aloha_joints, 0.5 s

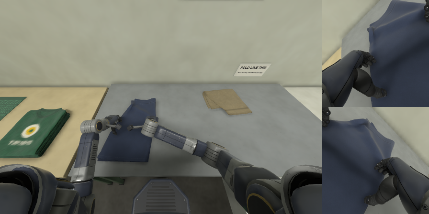R joints 1 36 -69 84 -1 -81 65, 464 73 859, 2 0 -100, 100 8 2, 80, tips 15 -1 124, 21 94 125, 4 94 125, -13 94 122, -27 94 108. L joints 86 16 -76 102 22 -68 -9, 467 288 860, 2 0 -100, -100 7 -2, 80, tips 15 1 124, 21 -95 125, 4 -94 125, -13 -95 122, -28 -96 106. Torso joints 636. Base. Head 0 50. Camera 110 1 1493, 64 0 -77, 0 -100 0
[1.494, 0.279, -1.333, 1.786, 0.389, -1.187, -0.165, 0.84, 0.015, 0.001, 0.124, 0.021, -0.095, 0.125, 0.004, -0.094, 0.125, -0.013, -0.095, 0.122, -0.028, -0.096, 0.106, 0.011, 0.621, -1.197, 1.473, -0.021, -1.408, 1.128, 0.83, 0.015, -0.001, 0.124, 0.021, 0.094, 0.125, 0.004, 0.094, 0.125, -0.013, 0.094, 0.122, -0.027, 0.094, 0.108, 0.636, 0.000, 0.000, 0.000, 0.003, 0.870]

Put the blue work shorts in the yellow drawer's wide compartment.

[1.499, 0.271, -1.335, 1.772, 0.386, -1.173, -0.175, 0.83, 0.015, 0.000, 0.124, 0.021, -0.095, 0.125, 0.004, -0.094, 0.125, -0.013, -0.096, 0.122, -0.028, -0.097, 0.106, 0.007, 0.617, -1.198, 1.457, -0.025, -1.393, 1.132, 0.83, 0.015, -0.001, 0.124, 0.021, 0.094, 0.125, 0.004, 0.094, 0.125, -0.013, 0.094, 0.122, -0.028, 0.095, 0.107, 0.636, 0.000, 0.000, 0.000, 0.003, 0.870]
